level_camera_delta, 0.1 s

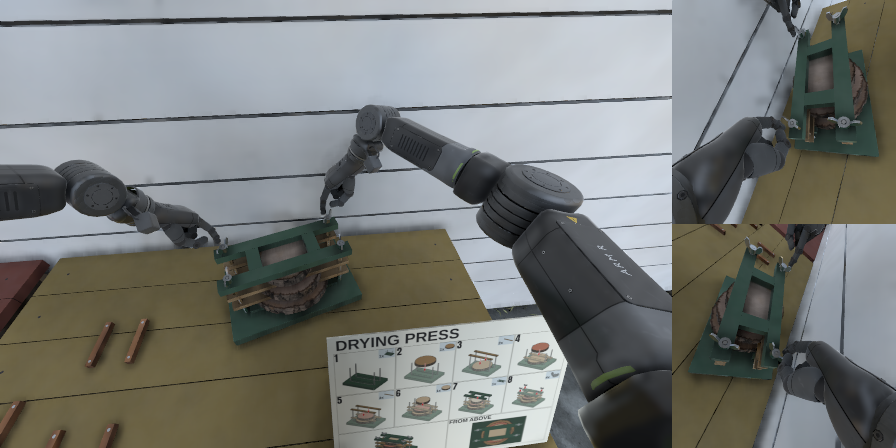R 29 469 504, 23 97 -1, -97 23 5, 0, tips 32 78 94, 29 109 122, 6 40 64, -10 37 59, -22 37 55. L -323 469 353, -12 98 -18, -53 -22 -82, 0, tips 33 -78 94, 29 -110 121, 5 -40 64, -10 -37 59, -22 -37 55. Base. Camera 684, 0 73 68, 100 0 0

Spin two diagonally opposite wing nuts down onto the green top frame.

R514503503500500500500t500500500i500500500m500500500r500500500l500500500 L513503505500500500500t500500500i500500500m500500500r500500500l500500500
